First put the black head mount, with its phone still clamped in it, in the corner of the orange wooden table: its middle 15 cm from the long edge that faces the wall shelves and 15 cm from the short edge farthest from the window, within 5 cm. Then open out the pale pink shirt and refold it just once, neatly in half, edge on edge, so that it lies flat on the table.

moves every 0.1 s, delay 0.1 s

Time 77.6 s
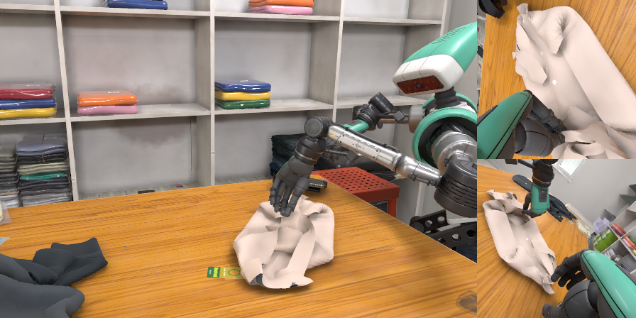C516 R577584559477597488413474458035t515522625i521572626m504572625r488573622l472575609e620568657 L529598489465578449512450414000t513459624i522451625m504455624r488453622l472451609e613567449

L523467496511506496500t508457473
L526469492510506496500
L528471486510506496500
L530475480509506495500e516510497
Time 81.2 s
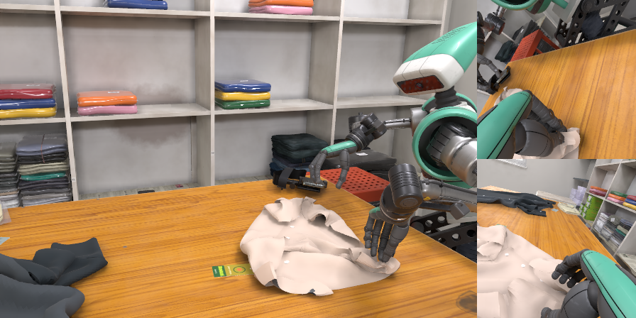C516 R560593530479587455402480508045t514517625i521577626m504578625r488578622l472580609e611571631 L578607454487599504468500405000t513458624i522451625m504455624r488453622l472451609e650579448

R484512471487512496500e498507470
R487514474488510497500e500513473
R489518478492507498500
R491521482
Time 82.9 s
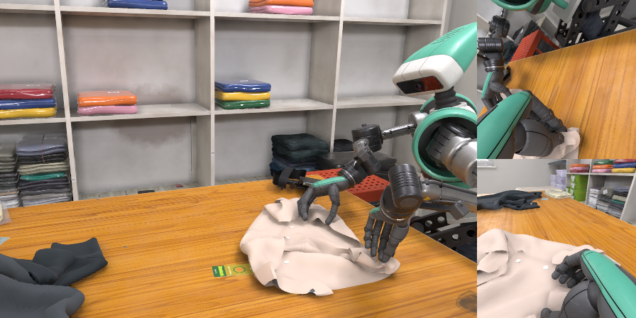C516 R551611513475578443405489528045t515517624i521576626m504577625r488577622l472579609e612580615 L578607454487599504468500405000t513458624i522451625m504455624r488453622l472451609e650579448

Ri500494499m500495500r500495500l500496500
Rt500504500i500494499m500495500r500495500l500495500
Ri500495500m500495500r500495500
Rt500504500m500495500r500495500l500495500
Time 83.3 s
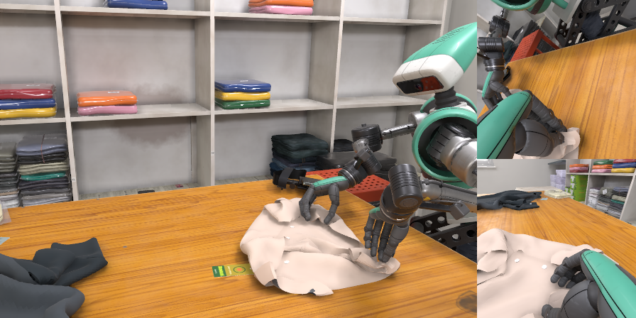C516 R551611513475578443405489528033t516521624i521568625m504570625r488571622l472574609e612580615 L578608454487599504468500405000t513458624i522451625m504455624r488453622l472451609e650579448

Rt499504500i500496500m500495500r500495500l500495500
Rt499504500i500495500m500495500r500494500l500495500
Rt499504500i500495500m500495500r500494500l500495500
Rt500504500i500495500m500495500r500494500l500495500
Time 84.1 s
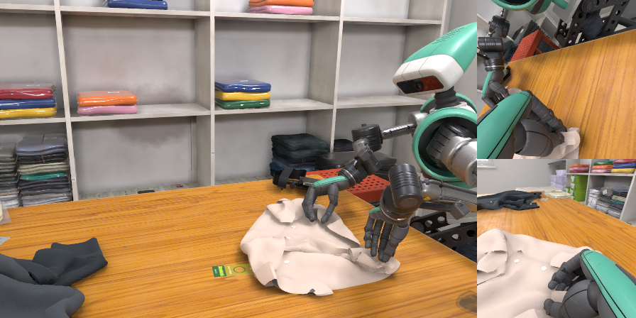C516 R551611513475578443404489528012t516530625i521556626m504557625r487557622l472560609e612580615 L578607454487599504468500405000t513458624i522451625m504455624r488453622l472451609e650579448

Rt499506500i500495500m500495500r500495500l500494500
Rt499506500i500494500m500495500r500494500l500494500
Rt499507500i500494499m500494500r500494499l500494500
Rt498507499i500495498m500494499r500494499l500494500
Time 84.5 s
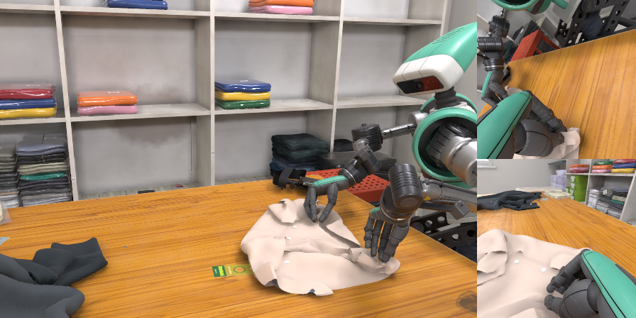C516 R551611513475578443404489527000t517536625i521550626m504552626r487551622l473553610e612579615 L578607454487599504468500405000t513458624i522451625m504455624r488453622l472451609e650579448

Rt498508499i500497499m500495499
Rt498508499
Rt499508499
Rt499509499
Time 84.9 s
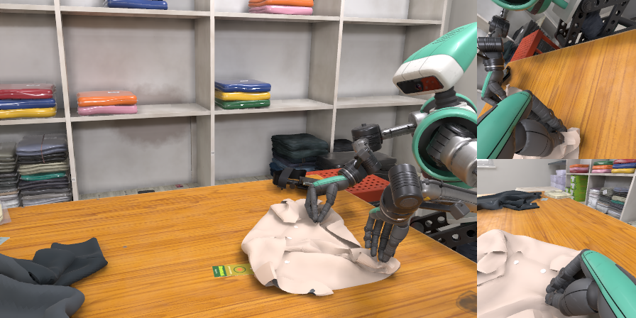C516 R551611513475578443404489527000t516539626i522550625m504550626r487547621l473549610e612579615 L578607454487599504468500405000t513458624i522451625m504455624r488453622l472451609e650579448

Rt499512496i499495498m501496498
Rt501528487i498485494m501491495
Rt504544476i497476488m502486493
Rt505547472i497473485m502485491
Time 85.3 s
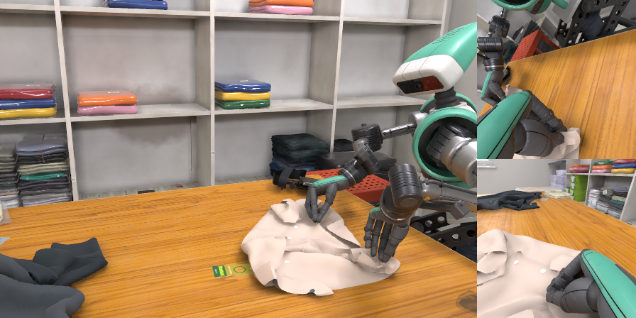C516 R551611513475578443404489527000t516542625i519550625m503549626r487547621l473549610e612579615 L578607454487599504468500405000t513458624i522451625m504455624r488453622l472451609e650579448

hold
Rm503488493
R502496501t506539475
R505488504
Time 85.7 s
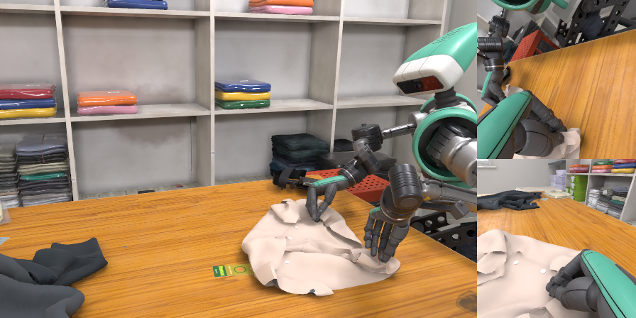C516 R552610513475578443404489528000t515549623i523553626m504544624r487547621l473549610e612579616 L578608454487599504468500405000t513458624i522451625m504455624r488453622l472451609e650579448

R507480506
R508477507
R507477507
R507479507e497486508
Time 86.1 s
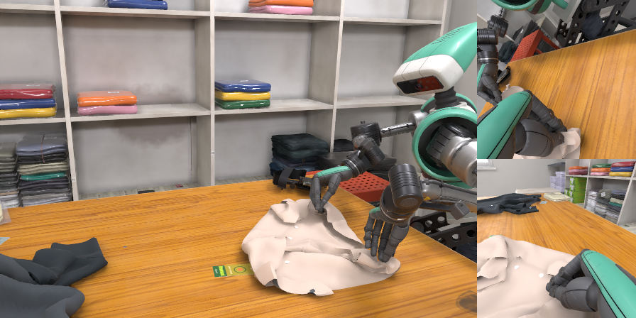C516 R554603515474578443405489528000t515550623i523553626m504545624r487547621l473549610e611578618 L578607454487599504468500405000t513458624i522451625m504455624r488453622l472451609e650579448

R505483505e497483507
R503492503
hold
hold
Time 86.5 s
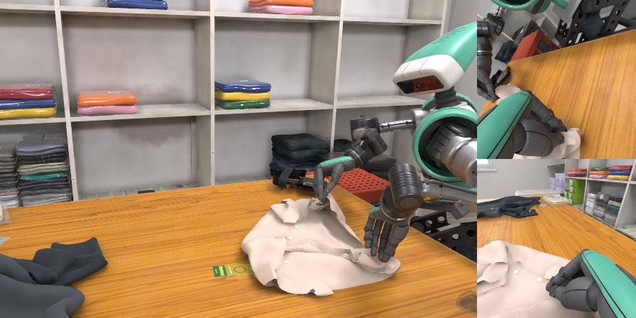C516 R556598517475578443405489528000t515550623i523553626m504545624r487547621l473549610e610573621 L578607454487599504468500405000t513458624i522451625m504455624r488453622l472451609e650579448

hold
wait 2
R511493507502498499500e498484509 L501496499
R522487515505497498500e498473517 L501492497
R530485520507496497500e499465521 L501489496
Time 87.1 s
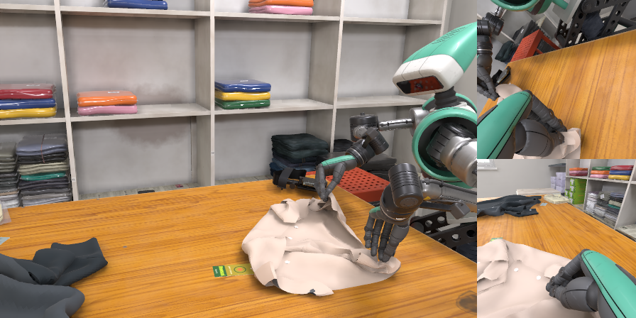C516 R560596519477580445404489525000t515550623i523553626m504545624r487547621l473549610e610568624 L578606454487599504468500405000t513458624i522451625m504455624r488453622l472451609e650579448

R532490521508495496500e501471520 L500489495
R532499521509494496500e502482519 L500491495500501500500
R531507520509494496500e502492518 L500493495500502500500e498492498
R529514518509493496500e502498516 L501495495500503500500e499489498
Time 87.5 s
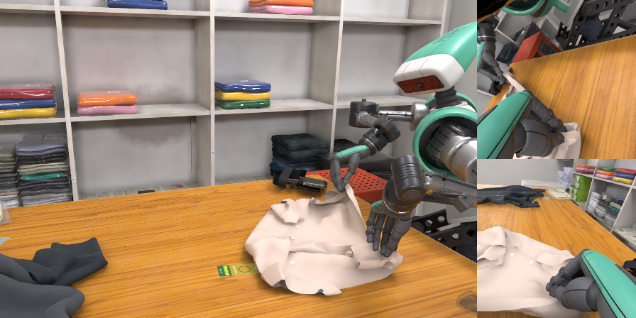C516 R572594527483586452402491518000t515550623i523553626m504545624r487547621l473549610e610560630 L578603452487599505467500406000t513458624i522451625m504455624r488453622l472451609e649578447

R527519516508493496500t507535477i495472485e502500513 L501496495500503500500e500489498
R524522513508495495500t507531479m500496498 L502499495500503500500e499491498
R520525511507497495500e501511505 L503502494500503500500e501492499
R516524508506497496500t501489504i499499500m499510505r500502501l500501500e500515502 L503503494500504500500e501493498
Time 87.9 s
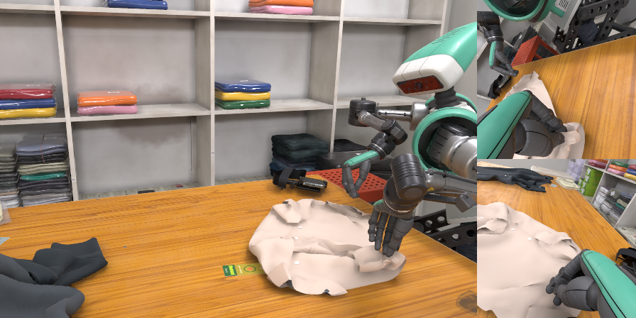C516 R583603533493592461401496510000t514556621i522549625m505539621r487547621l473549610e611561635 L579602450487599505463500407000t513458624i522451625m504455624r488453622l472451609e649573446

R513524506505498496500t501488503i499501500m499512504r500504500l500504500 L503504495500503500500e499495499
R507513504r500504500 L501502498500502500500
Rt501490503m499511505
R501500500t501498500i499495499m498509506
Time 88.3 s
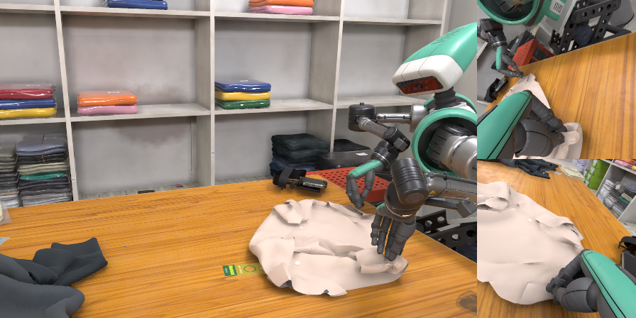C516 R587610535497594465400499508000t514552621i522552626m505540619r487550621l473552610e611564636 L580603448487599506460500408000t513458624i522451625m504455624r488453622l472451609e649572446

Rt501497500i500496499
Rt500494500i500498499m497510506
Rt500493501m497510506
Rt499491502i500501500m497511507
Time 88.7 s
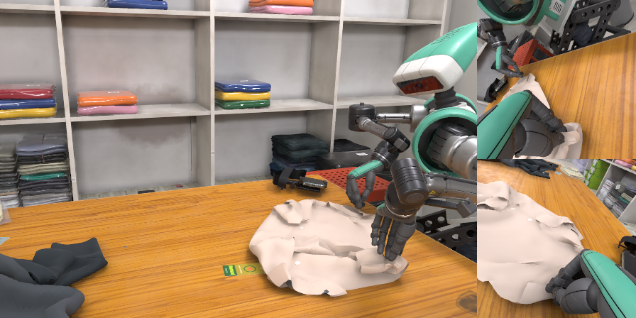C516 R587610535497594465400500508000t514552620i523550626m505538619r487551621l473553610e611564636 L580603448487599506460500408000t513458624i522451625m504455624r488453622l472451609e649572446

Rt499493501i501501500m496511507
hold
Rt498494501
R501496501501499500500t498493502i501503501m495513508r500501500l499501500 L502502499
R502485503t497484503i502510502m494520509r500509501l498509501 L504508498
R502476505500500500500t497471503i502522504m493530510r500518501l499514501 L505513498
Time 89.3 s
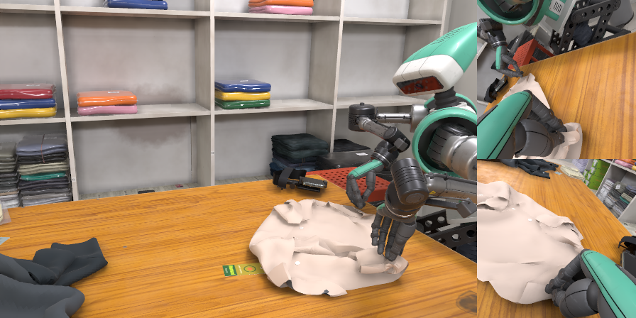C516 R587609535497594466400500507000t514551619i524550626m505537619r487552621l472553610e611563636 L580604448487599506460500408000t513458624i522451625m504455624r488453622l472451609e650572446

R502472506t496466503i502527504m493533510r500521500l500517500e502486506 L506514498
R502477505t495471502i502520502m496527506r499515500l501515499e502482505 L505512498t508460477i496523488m501508495r500499500l500499500
R502486503t499488500i499512499m499511501r501505499e501486503 L503507499t505478488i498509495m500496499r499491501l498493501
Rt501497501i498506499m499509501r501501499l501506499 Lt503505499i499489501m500485502r500484501l499481501
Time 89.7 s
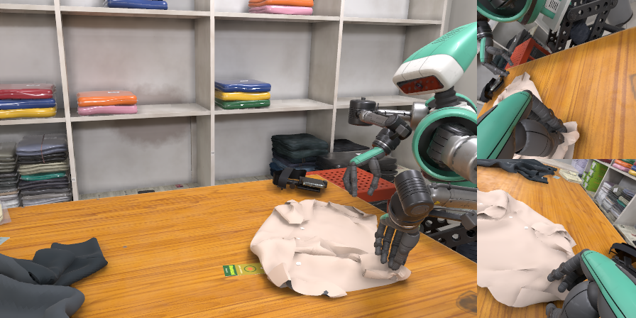C516 R588599537497594466400499507037t511519621i526573630m500569628r486575622l472573610e612557638 L582609447487599506460500408000t513458624i522451625m504455624r488452622l472450609e652573447

Rt502500501i498505498m499506500 Lt502521501i500481501m500477502r500482500l500479500
Rt502501501i498505498 L500499500t503525502i499480501m499480502r501488499l501486499
Rt502501501r501499500 Lt502523501i499482498m500484500r500491499l501492499
Ri499499498m499500500 Lt501507500i500494499m501494500r500493500
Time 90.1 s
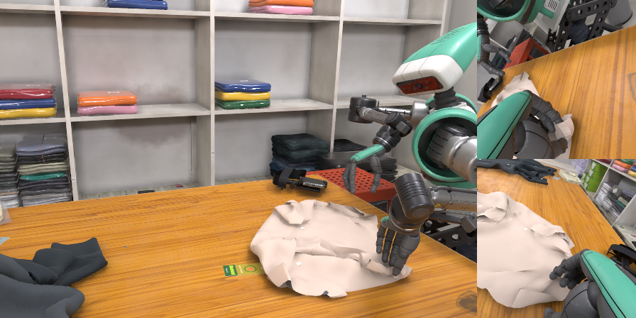C516 R588599538497594466400500507043t512517622i523576628m499574628r486576621l473577609e612557638 L582610447487599506460500408025t515473625i521433626m503434626r487435622l472430609e652573447

Rt501501501 Lt500499500i500500499m501499500
R500499500 L500494500r500498500
R499497502501499501500i499499499e501492502 L501481500i500502500e499493498
R499495504502497502500t501501500e503486505 L501469500e498484498
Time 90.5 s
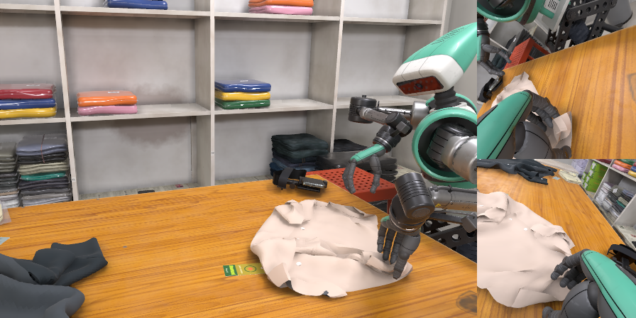C516 R588599537497594466400500507041t514518624i522575626m499574628r487575621l473577609e612556638 L582608447487599506460500408036t515479625i521428625m504428626r487428622l472427609e652572447

R498494506502496502500e504484507 L498465502t500499500e497477497
R498494507502496502500e504486508 L494469503500496500500e496481497
R498493508502496502500t501500501 L491477505500489500500e497495499
R498492508502496503500 L489484506500484501500e500509501
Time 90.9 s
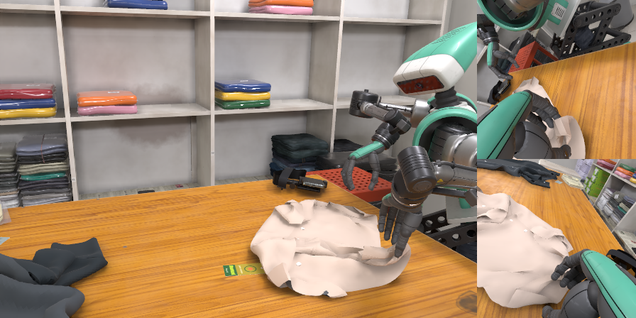C516 R587596540496595468400496502040t514519624i521574626m499574628r487575621l473577609e614551641 L581595448487599505463500407035t515478625i521429625m504428626r487428622l472426609e650566446

R498492508503495503500 L487489507500482501500e498515501
R497492508503495503500 L484490508500481501500e497514501
R497491508503495503500 L482490509500481501500
R498492508503495503500 L482491510500481501500
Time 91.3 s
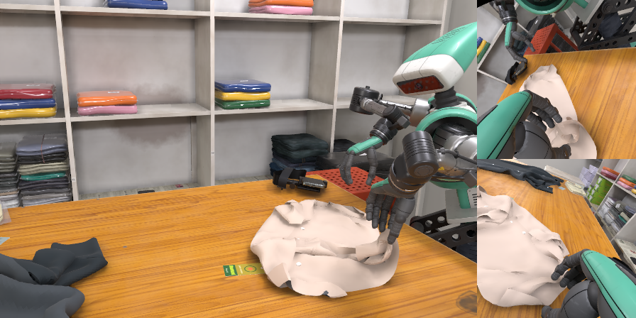C516 R586593543494596472400492495041t515519625i521574626m499574628r487575621l473577609e615549645 L575590451485599502488500401035t515478625i521429625m504428626r487428622l472426609e649571446

R497491508502496503500 L483491510500481502500e500508501
R498492508502496503500 L483492510500480502500e497511501
R498492508503495503500 L483493510500480502500
R498493508503495503500 L483495511500481501500t500498499m500501499r500503500l500503500
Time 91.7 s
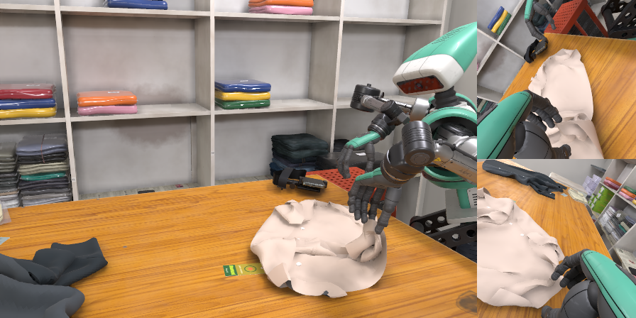C516 R585590547492596475401488488041t515519625i521574626m499574628r487575621l473577609e617547649 L568587455484599497516500401034t515478625i521429625m504428626r487428622l472426609e649574446

R497492509503495503500 L484495511500481501500t500492499i500503500m500503499r500506500l500506500e499508501
R497492509502495503500 L485496510499481501500t500499500i500499500m500501500r500502500l500502500e498510501
R497492508502495503500 L485496510499481501500t500493499i500503500m500502500r500503500l500503500e498508500
R498492508503496503500 L486497510499481501500t500502500i500501500m500501500r500498500l500498500e497509502
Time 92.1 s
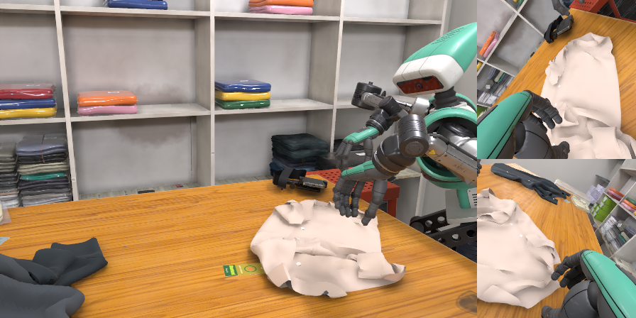C516 R584587550489597478403485481041t515519625i521574626m499574628r487575621l473577609e619546653 L561585459484598492541499409029t515474624i521429625m504430625r487432622l472430609e648576447

R498492508503496503500 L486497511499481501500r500498500l500498500e496508501
R498491508503495503500e507494509 L486498511499481502500e498505500
R498493508502495502500 L486499511499481501500
R498491508502495503500 L486497512500481501500
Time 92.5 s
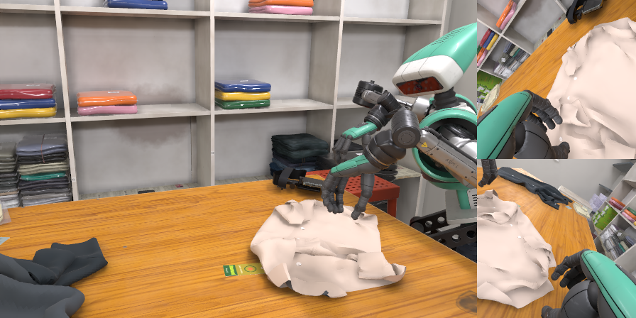C516 R583584554487597481405482474041t515519625i521574626m499574628r487575621l473577609e622544656 L556585464486598487564499423029t515475624i521431625m504431625r487431622l472429609e647578447

R499495507502496502500 L487500512500481501500
R498494506502497502500 L486499512499481501500e493500499
R498494505502497502500 L485499511499481501500e489502499
R498495505502497502500 L486498510499482501500
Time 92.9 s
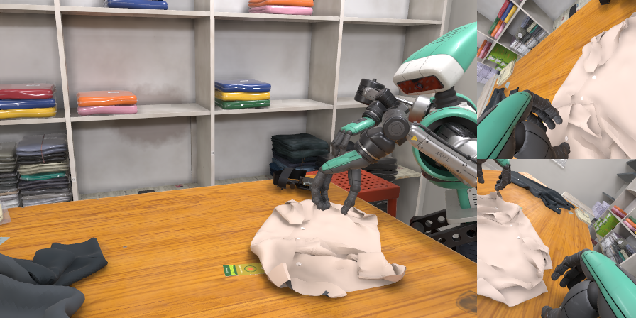C516 R582581557485597483407480468041t515519625i521574626m499574628r487575621l473577609e624543659 L550584468489598483582499443029t515475624i521431625m504431625r487430622l472429609e644578446

R499496504 L489498508500485501500
R500498503501499501500 L493499507500490501500
hold
R500499500
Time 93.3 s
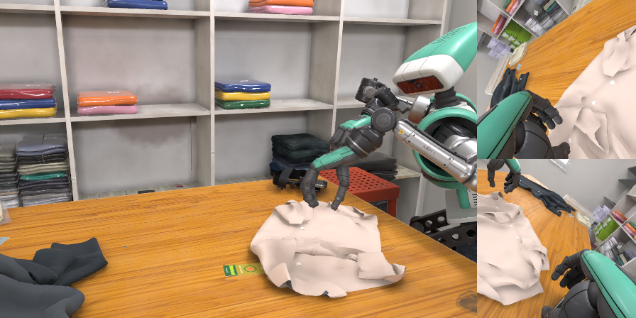C516 R582580558483597485409479465041t515519625i521574626m499574628r487575621l473577609e625543660 L546584472491598481591500459029t515475624i521431625m504431625r487430622l472429609e641576446

L501500500500500500500
hold
hold
L501502499500505501500r500502500l500501500
L502504499499511502500t500494499i500503499m500501499
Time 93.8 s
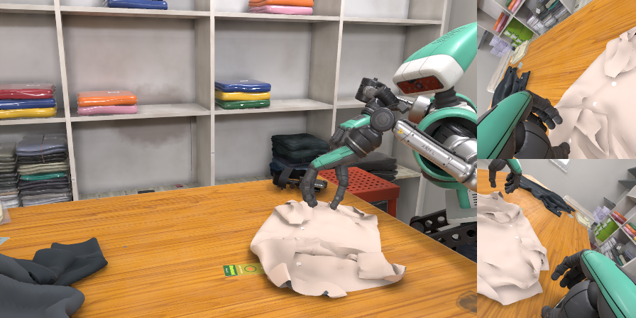C516 R582580558483597485409479465041t515519625i521574626m499574628r487575621l473577609e625543660 L546584472491598481591500459029t515475624i521431625m504431625r487430622l472429609e641576446

L503506499499515502500t500499500i500501500m500501500r500501500
L504507499500518503500t500495499i500503500m500501500l500501500
L504509499500519503500t501487497i500507499m500504500
L504508499500519504500t500499500i500501500m500500501
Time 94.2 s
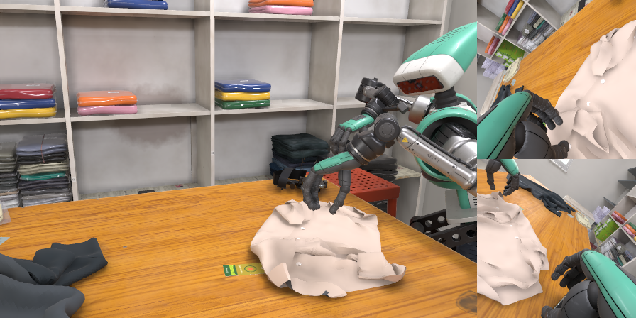C516 R582580558483597485409479465041t515519625i521574626m499574628r487575621l473577609e625543660 L547587471482597484578504438019t516468623i521435625m504433625r487432622l473430609e644580447

L504508499500518504500t499506502i500497501e506507503
L504508499500518503500m500498500e505505502
L504508499499519503500e501505502
L504508499499519503500e498507502
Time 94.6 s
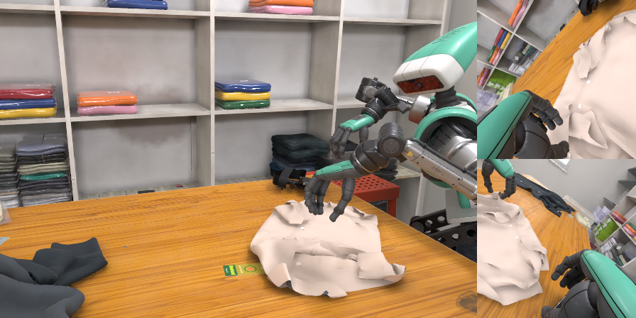C516 R582580558483597485409479465041t515519625i521574626m499574628r487575621l473577609e625543660 L548590471474596489559507419026t515474625i521433626m504432625r487432622l473430609e646583448

L503508498500519504500e500504501
L503509498500519503500e498505501
L503508499499519503500e496502500
L503507499499518503500
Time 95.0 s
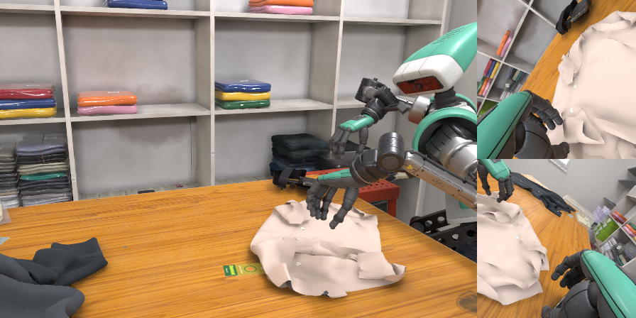C516 R582580558483597485409479465041t515519625i521574626m499574628r487575621l473577609e625543660 L549593471467594496535508407027t515474625i521432626m504432625r487432622l473430609e645585449

L504508499500518503500
L503507499500519504500
L503508499499519503500
L503508498499519503500
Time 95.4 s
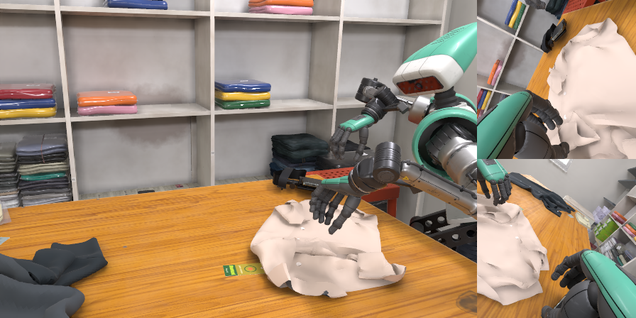C516 R582580558483597485409479465041t515519625i521574626m499574628r487575621l473577609e625543660 L550596471462593504512509401027t515474625i521432626m504432625r487432622l473430609e644586449

L503508498500518503500
L503508498500518503500
L502508499499519503500
L502509499499518503500e491495498
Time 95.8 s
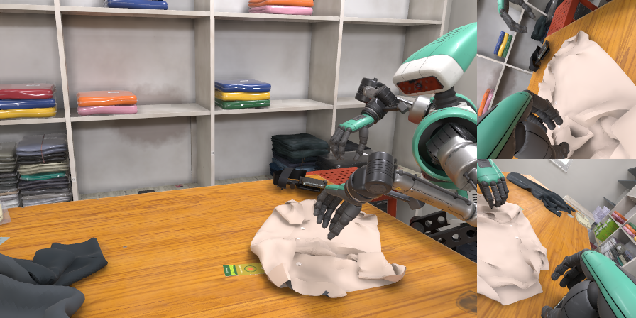C516 R582580558483597485409479465041t515519625i521574626m499574628r487575621l473577609e625543660 L551600470461591514483508402027t515474625i521432626m504432625r487432622l473430609e639586449

L502513499500514503500e496497499
L503518499500509502500
L502522500500505501500
L501524500
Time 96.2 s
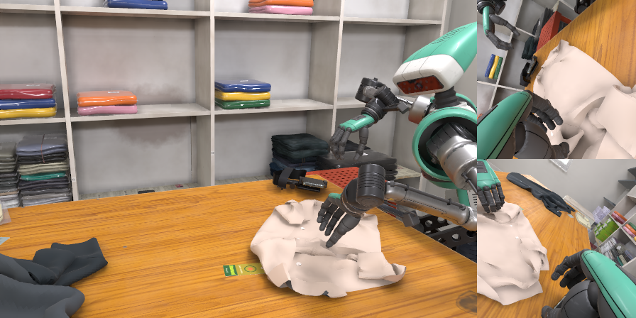C516 R582580558483597485409479465041t515519625i521574626m499574628r487575621l473577609e625543660 L552607470460589520468507406027t515474625i521432626m504432625r487432622l473430609e638586449

L500520500
L500514500
hold
L501502500
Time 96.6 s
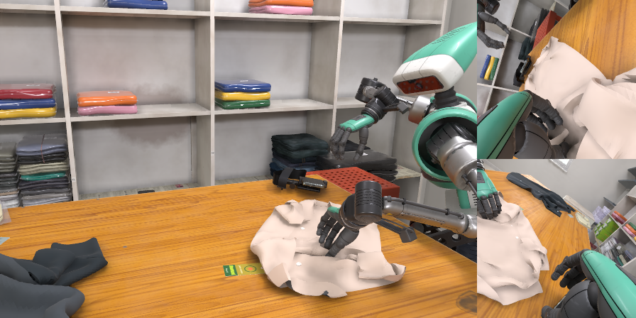C516 R582580558483597485409479465041t515519625i521574626m499574628r487575621l473577609e625543660 L552613470460589520468507406027t515474625i521432626m504432625r487432622l473430609e639587449

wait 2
Li500500499
hold
Lt501493500i500505500m500504501r500505500l500505500
Li500503500m500504500
Li500504500m500505500r500505500l500505500
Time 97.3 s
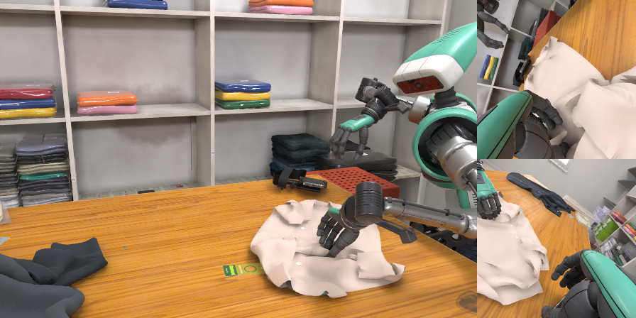C516 R582580558483597485409479465041t515519625i521574626m499574628r487575621l473577609e625543660 L552613470460590520468507406025t514473625i521433625m504433625r487433622l473431609e639588449

Lt500494500i500505500m500506500r500505500l500505500
Lt500494499r500505500l500505500
Lt500494500i500505500m500505500r500505500l500505500
Lt500494500i500506500m500506500r500505500l500505500
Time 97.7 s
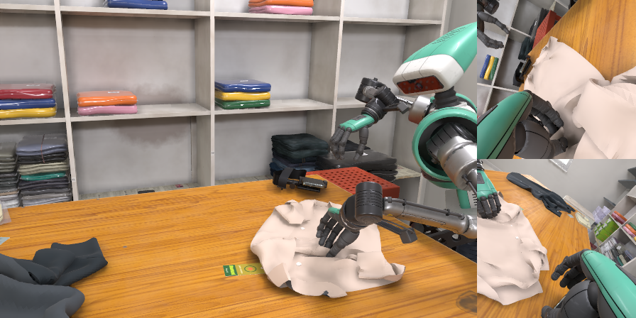C516 R582580558483597485409479465041t515519625i521574626m499574628r487575621l473577609e625543660 L552613470460590520468507406010t515464625i521438626m504440626r487441622l473439609e639588449

Li500506500m500506500r500505500l500505500
Lt500494500i500507500m500506500r500506500l500505500
Lt500493499i500508499m500506499r500506500l500505500
Li500509498m500506499r500506500l500505500
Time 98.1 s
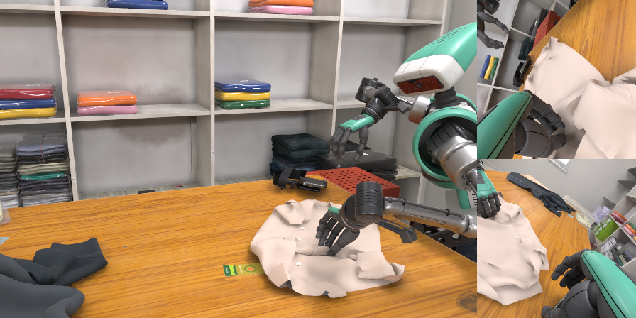C516 R582580558483597485409479465041t515519625i521574626m499574628r487575621l473577609e625543660 L552613470460589520468507406002t515461626i521443627m504447626r487447622l472445609e639588449

Lt501491497m500503498r500505500l500505500
Lt503473489i499516494m501508496
Lt506458478i498524489m501512493
Lt507453471i498528486m501515492
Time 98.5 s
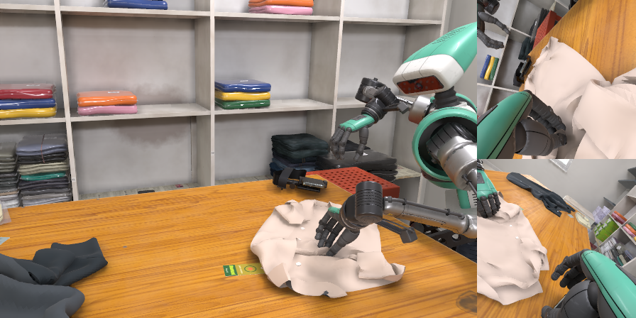C516 R582580558483597485409479465041t515519625i521574626m499574628r487575621l473577609e625543660 L552613470460589520468507406000t515460625i521445626m504447626r487453622l472451609e639588449

Li498527486
L497496499t507455472
L493486501
L489477502e487489496
L488473503
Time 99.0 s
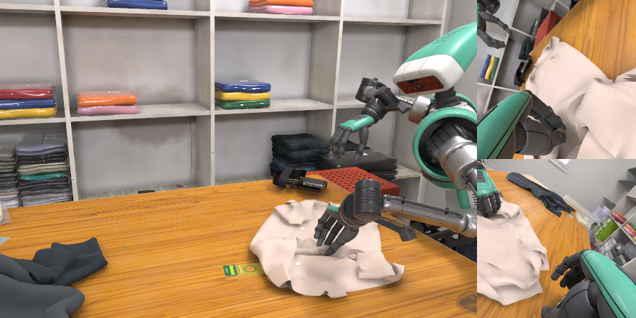C516 R582580558483597485409479465041t515519625i521574626m499574628r487575621l473577609e625543660 L551610470460590520468507406000t515459625i521445626m505446627r487453622l472451609e636586448

L488473502
R500500500 L489474502
L491480502
L495489501
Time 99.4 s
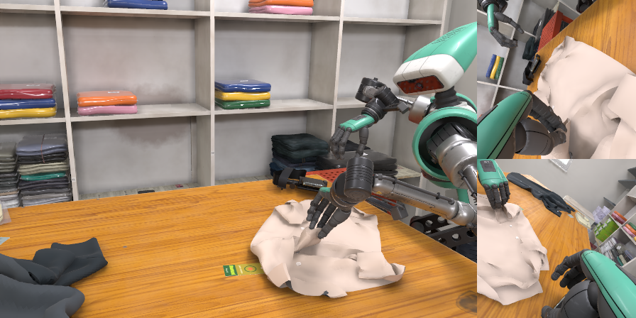C516 R582580558483597485409479465041t515519625i521574626m499574628r487575621l473577609e625543660 L546600471461590520468507406000t515459625i521445626m505446627r487453622l472451609e631582448

hold
hold
hold
hold
L493493502500493499500
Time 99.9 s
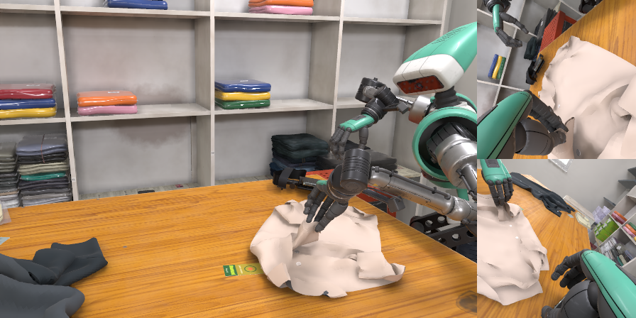C516 R582580558483597485409479465041t515519625i521574626m499574628r487575621l473577609e625543659 L545598471460590520468507406000t515459625i521445626m505446627r487453622l472451609e630581448

L485486503500486498500
L480481504500482497500
L479480504500481497500
L479479504500480497500e492488498
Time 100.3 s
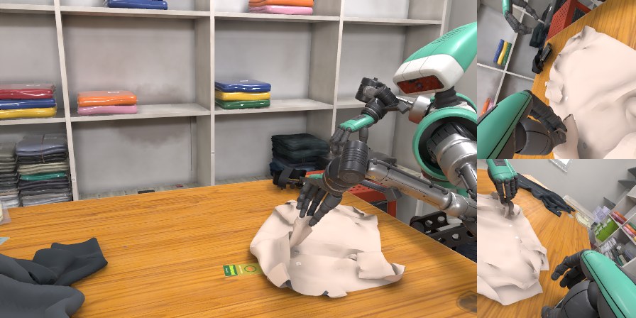C516 R582580558483597485409479465041t515519625i521574626m499574628r487575621l473577609e625543659 L539592472461591513486508401000t515459625i521446626m505446627r487453622l472451609e627579447

L479480504501480497500
L478482504501481497500
L477482504500481497500
L477484504500480497500
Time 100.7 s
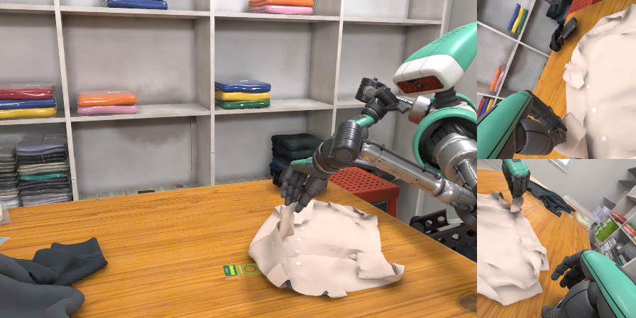C516 R582580558483597485409479465041t515519625i521574626m499574628r487575621l473577609e625543659 L530585474463593503514509401000t515458625i521445626m505446627r487453622l472451609e622574447

L478487504501480498500
L478489504502481498500
L478490504503481498500
L478492504503480498500
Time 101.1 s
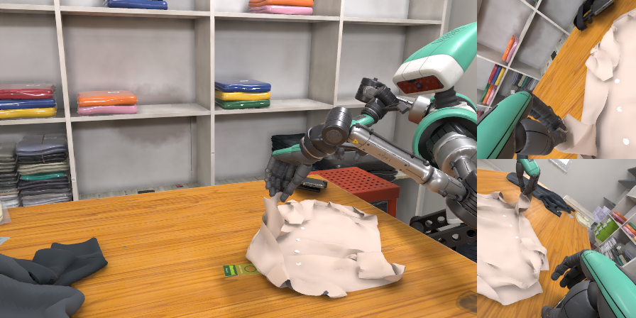C516 R582580558483597485409479465041t515519625i521574626m499574628r487575621l473577609e625543659 L521580475467594495540509409000t516458625i521445627m505446627r487453622l472451609e617571448

L477493503502480498500
L477493503502481498500
L477493504502481498500
L477495504502480499500
